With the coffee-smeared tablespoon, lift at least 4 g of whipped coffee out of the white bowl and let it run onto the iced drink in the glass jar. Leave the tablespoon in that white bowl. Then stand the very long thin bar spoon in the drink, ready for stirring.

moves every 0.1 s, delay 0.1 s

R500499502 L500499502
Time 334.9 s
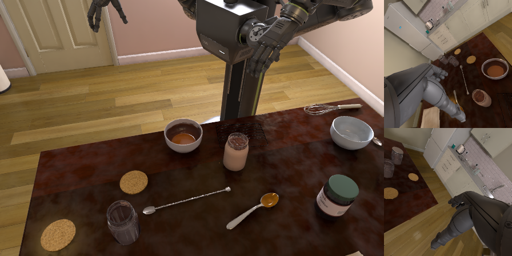C544 R441585453500600500420500440081t513490603i518589604m503590605r489590602l476588586e475555540 L551590402500600500580500560081t513510603i518411604m503410605r489410602l476412586e626569460

R500497502 L500497502
R500492502e500494499 L500492502e500493499
R501485502e500486499 L500485502e500485499
R501476502e500477499 L501476501e500477499
R501469502e501473498 L501469502e499472499
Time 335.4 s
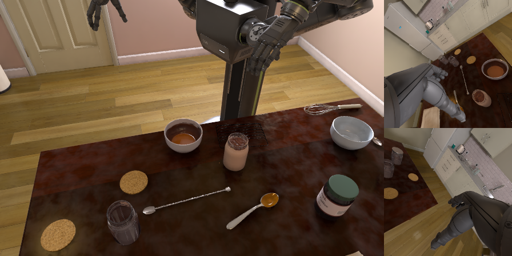C544 R441582453500600500420500440081t513490603i518589604m503590605r489590602l476588586e475552540 L551587402500600500580500560081t513510603i518411604m503410605r489410602l476412586e626565460

R500465502e501472497 L501465502e498469499
R500465501e501472497 L500464502e498469499
R500467501e500472498 L500466501e498469499
R500469501e500471498 L500468501e499470499
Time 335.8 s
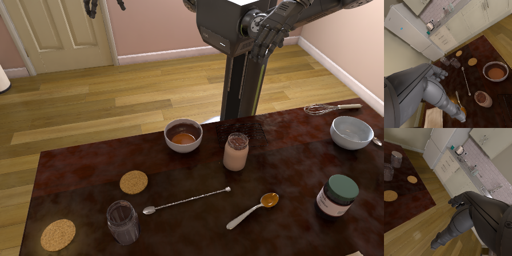C544 R441571453500600500420500440081t513490603i518589604m503590605r489590602l476588586e475543540 L551575402500600500580500560081t513510603i518411604m503410605r489410602l476412586e626556460

R500470502e500471499 L500470501e500470499
R501471502e500471499 L500471502e500471499
R501470502e500471499 L500470502e500471499
R501470502e500471499 L500470502e500471499
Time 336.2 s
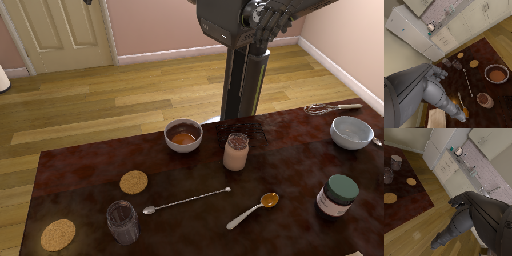C544 R441562453500600500420500440081t513490603i518589604m503590605r489590602l476588586e475534540 L551567402500600500580500560081t513510603i518411604m503410605r489410602l476412586e625547459

R500470502e500471499 L500469502e500470499
R500470502e500471499 L500469502e500470499
R500472502e500471499 L500472502e500471500
R500477502e499472500 L501477502e502473500
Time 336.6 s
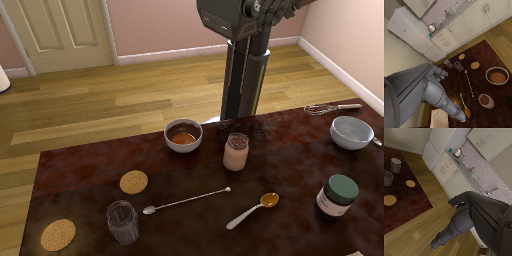C544 R441554453500600500420500440081t513490603i518589604m503590605r489590602l476588586e475524540 L551558402500600500580500560081t513510603i518411604m503410605r489410602l476412586e626537459

hold
hold
hold
R500498502
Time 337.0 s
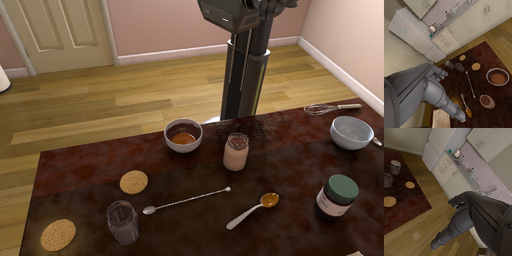C544 R441549453500600500420500440081t513490603i518589604m503590605r489590602l476588586e474519540 L552554402500600500580500560081t513510603i518411604m503410605r489410602l476412586e626533460

hold
L500498502
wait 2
Lm500503500
Li498500500m500520498r500513501l500504502
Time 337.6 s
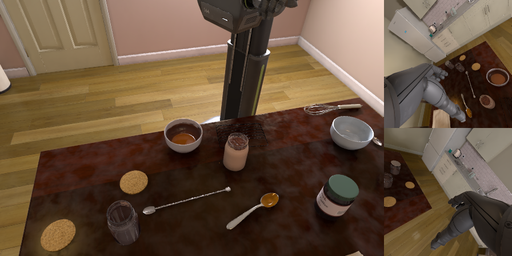C544 R441549453500600500420500440081t513490603i518589604m503590605r489590602l476588586e475519540 L551554402500600500580500560081t513510603i518411604m503411605r489410602l476412586e626533460

Li496500500m501543484r500537494l502524506
Li496500500m502547463r502553471l505549493
Li497500500m501531463r502542456l506550469
Lm501512476l504530460
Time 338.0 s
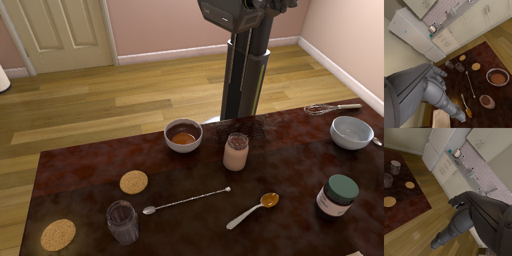C544 R441549453500600500420500440081t513490603i518589604m503590605r489590602l476588586e475519540 L551554402500600500580500560062t513510603i514411604m505461574r491463577l481460580e626533460

Ll501508473
Lm500501495l500500490
Lr500500498
L502500500500499500500r500500498l501500498
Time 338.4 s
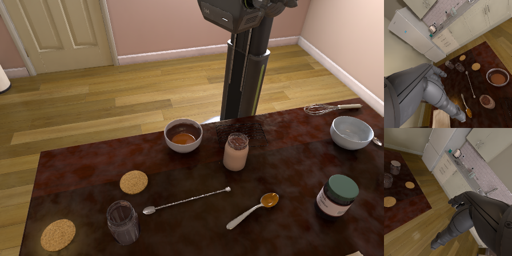C544 R441549453500600500420500440081t513490603i518589604m503590605r489590602l476588586e475519540 L551554402500600500580500560061t513511603i513411604m505463563r491467559l482468553e626533460

L506504496502496501500
L513511490504491503500r500500498e506510495
L522521482507485504500l500500499e510519492
L529533475511479505500e513527489
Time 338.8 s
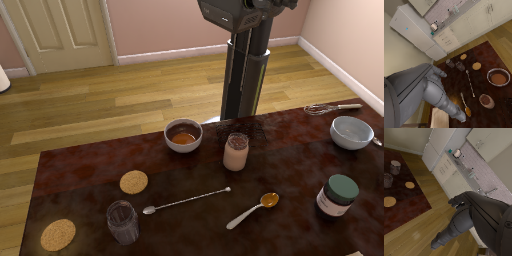C544 R441549453500600500420500440081t513490603i518589604m503590605r489590602l476588586e474519540 L554557400498600504575499566061t513511603i513411604m505463563r491467557l482468551e628535459

L535546468515474506500r500499499e514534486
L536560465518469506500l500499499e514541483
L535574464520466505500e512548478
L529588466522463503500e508552475
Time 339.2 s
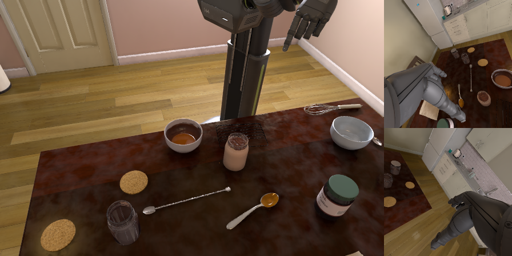C544 R441549453500600500420500440081t513490603i518589604m503590605r489590602l476588586e475519540 L566576388486597521549488586061t513511603i513411604m505463563r492466556l482467550e632547454

L520598469523462501500e502555471
L509606474523463498500e495556468
L498609480522464494500e487555465
L487607485518466490500e479552462
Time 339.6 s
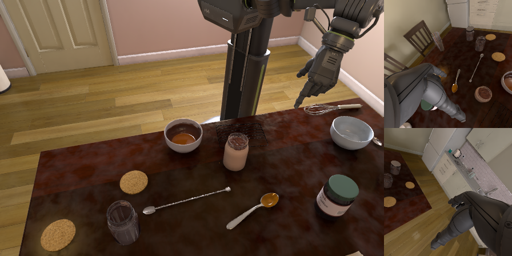C544 R441549453500600500420500440081t513490603i518589604m503590605r489590602l476588586e474519540 L569608380475589538513465593061t513511603i513411604m505463563r492466556l482467550e632564445

L478601489513469486500e472546461
Re501500498 L473590491507472483500e465538462
L471577491501475481500e461527463
L473562488495477481500e457518466
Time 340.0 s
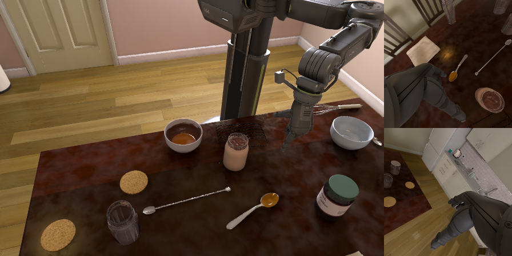C544 R441549453500600500420500440081t513490603i518589604m503590605r489590602l476588586e475519541 L562634377477589540483456588061t513511603i513411604m505463563r492466556l482467550e623577434

L476547486489480481500e458510469
R501499502 L480534483484483482500e461507473
Re500499498 L484521480481486484500e463499478
Re500502498 L489510479480488486500e466494481
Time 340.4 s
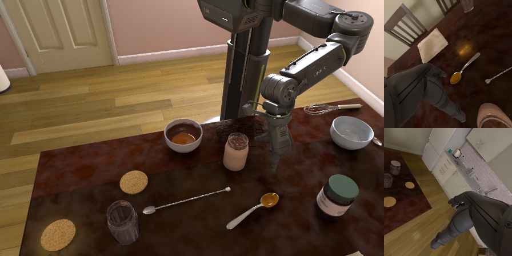C544 R441549453500600500420500440081t513490603i518589604m503590605r489590602l476588586e475519541 L556647372489596525459472587061t513511603i513411604m505463563r492466556l482467550e611580426

L493500477480490488500e471490486
L496494478481492490500e476488489
L499493484485494493500e481490492
L499494490489496496500e487492496
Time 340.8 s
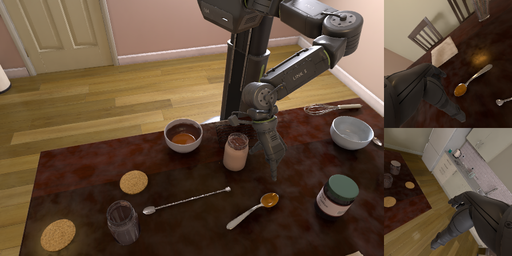C544 R441549453500600500420500440081t513490603i518589604m503590605r489590602l476588586e475519541 L554647364498600506449494586061t513511603i513411604m505463563r492466556l482467550e604577422

hold
L500497498
L501498500499500499500
hold
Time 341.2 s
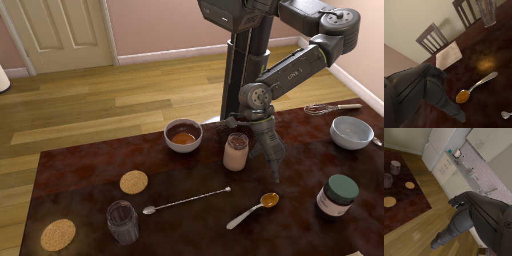C544 R441549453500600500420500440081t513490603i518589604m503590605r489590602l476588586e475519541 L554647362500600500447500585061t513511603i513411604m505463563r492466556l482467550e602576421

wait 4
L500498503
hold
hold
L501498502
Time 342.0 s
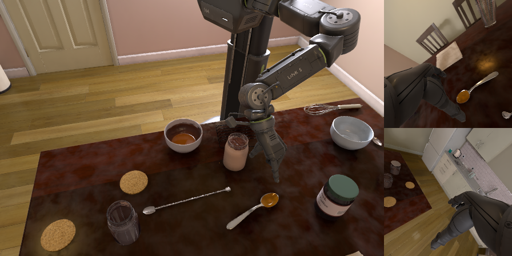C544 R441549453500600500420500440081t513490603i518589604m503590605r489590602l476588586e475519541 L554646363500600500447500585061t513511603i513411604m505463563r492466556l482467550e602576421

hold
hold
hold
L500505500t500498501i500502501
L500513497t500493501i500507501
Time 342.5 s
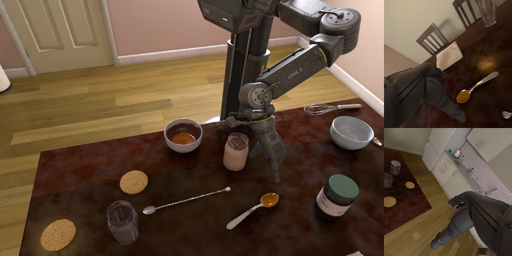C544 R441549453500600500420500440081t513490603i518589604m503590605r489590602l476588586e475519541 L554646362500600500447500585061t513510603i513411604m505463563r492466556l482467550e602576421

Re500502498 L500525493t500490499i500511497e487508495
L500534489t500488494i500512492e481511493
Re500503497 L500541487i500509489e479516492
L500544486i500509488e475516493
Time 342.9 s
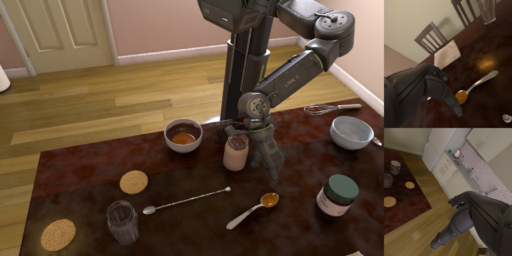C544 R441549453500600500420500440081t513490603i518589604m503590605r489590602l476588586e475519541 L554658359500600501447500585033t517491603i513427597m505463563r492466556l482467550e598578419

L500545486499501501500i500510493e474520493
L500545487t499504491i501510497e473521494
L500539488t499500487e476521496
L500531491t500493491i501505500e479518497
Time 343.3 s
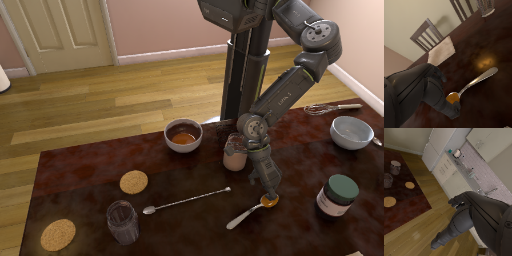C544 R441549453500600500420500440081t513490603i518589604m503590605r489590602l476588586e475519541 L554670355500600500448500585031t513494597i514438592m505463563r492466556l482467550e590584417

L500519495t500489494i500505500e485512498
L500509498t500490497
Lt500494499
hold
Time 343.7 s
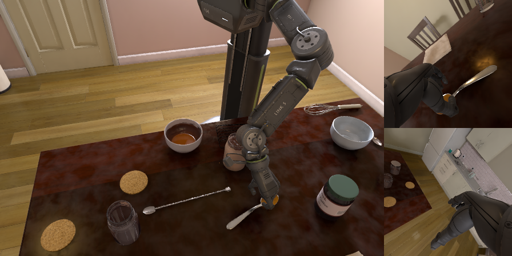C544 R441549453500600500420500440081t513490603i518589604m503590605r489590602l476588586e475519541 L554675353500600500448500585018t513483591i514442592m505464563r492466556l482467550e587587417

hold
Lt501498500
Lt501497500
L501499501t501497500
L501501501t500500499i501503499
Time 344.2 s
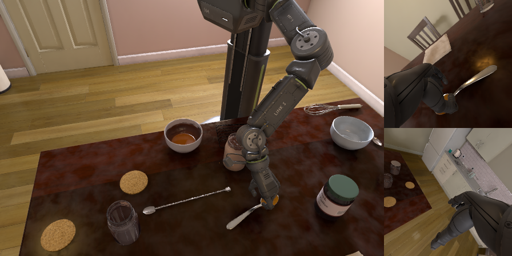C544 R441549453500600500420500440081t513490603i518589604m503590605r489590602l476588586e475519541 L554675353500600500448500585014t514480591i514442592m505464562r492466556l482467550e587587417

L501505502t500498499i501505498m500500498r500500498l500500498
L500509502t500498500i500501500m501500500r500501500l500501500
L500513502t500498500i500502500m500500499r500500499l501500500
L500515501i500499501m500500501r500500501l500500501
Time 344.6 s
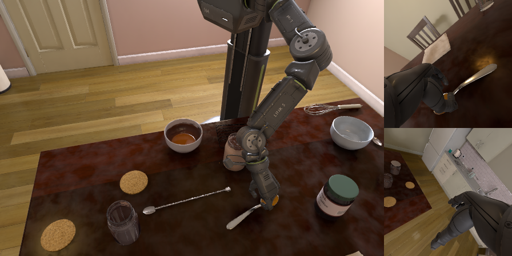C544 R441549453500600500420500440081t513490603i518589604m503590605r489590602l476588586e475519541 L554677353500600500448500585011t514478590i515445591m505464562r492467555l482467550e586588417

L500516502i500501500
L500514501t500497499i500504499m500500499r500500499l500500499
L500512502t500500501i500501500m500500501r500500501l501500500
Lt500497500i500503499m500500499r500500499l501500499
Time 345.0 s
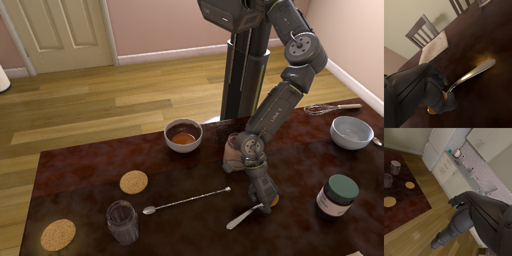C544 R441549453500600500420500440081t513490603i518589604m503590605r489590602l476588586e475519541 L554683353500600500448500585008t514476590i515447591m505464562r492466555l482467549e583591417

Lt500499501i500498501m500500501r500500501l500500501
Li500498500
Lt500498500i500502500
Lt500496500i500505500
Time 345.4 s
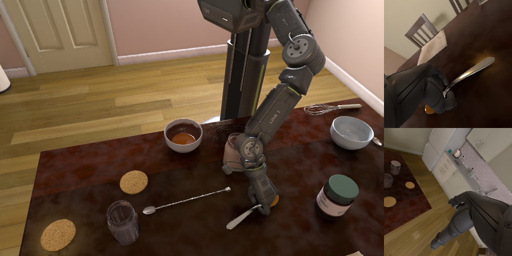C544 R441549453500600500420500440081t513490603i518589604m503590605r489590602l476588586e475519541 L554684353500600500448500585008t514475591i515446591m505464562r492466556l482467550e582592417

Lt500496500
Lt500497500i500505500
Lt500498500i500505500
Lt500498500i501505500
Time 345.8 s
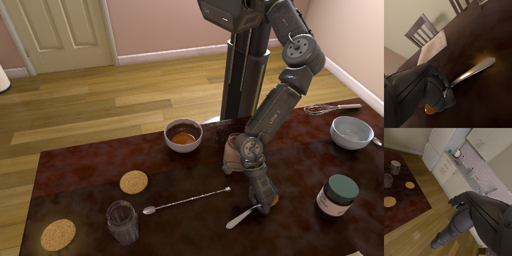C544 R441549453500600500420500440081t513490603i518589604m503590605r489590602l476588586e475519541 L554684353500600500448500585000t514471591i515452592m505464562r492466556l482467550e582592417

Lt500497500i501505500
Lt500496500
Lt500499498i500502498
Lt501496497i501504497m500500498r500500498l500500498
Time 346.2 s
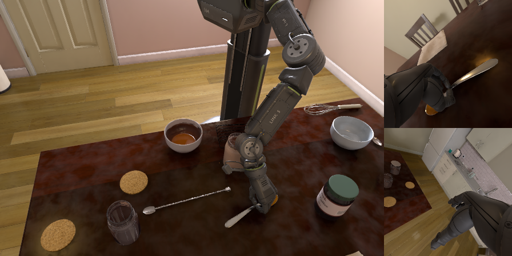C544 R441549453500600500420500440081t513490603i518589604m503590605r489590602l476588586e475519541 L554683353500600500448500585000t514470591i516455592m505464562r492466556l482467550e582591417

Lm500500497l501500498
Lt501495498i501505498r500500497
Lm500500497l501500498
hold
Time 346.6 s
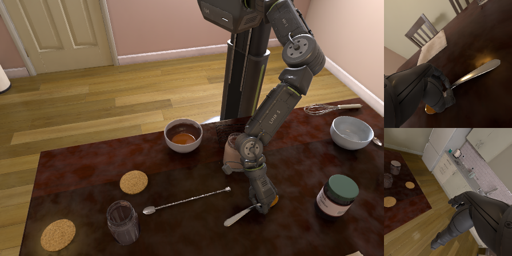C544 R441549453500600500420500440081t513490603i518589604m503590605r489590602l476588586e475519541 L554684353500600500448500585000t515470591i516455592m505464559r492467553l483467548e582592417

Li500505497m500500497r500500498l500500498
hold
hold
L500497501m500499498r500500498l500499498
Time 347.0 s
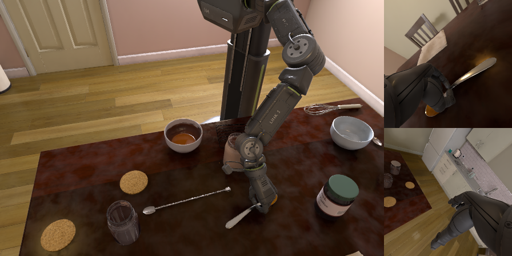C544 R441549453500600500420500440081t513490603i518589604m503590605r489590602l476588586e475519541 L554684353500600500448500585000t514471591i516455592m505464556r492467551l482467546e582592417

L500495501
L500491501
L501487502
L501483502m500500499r500499499l500499499
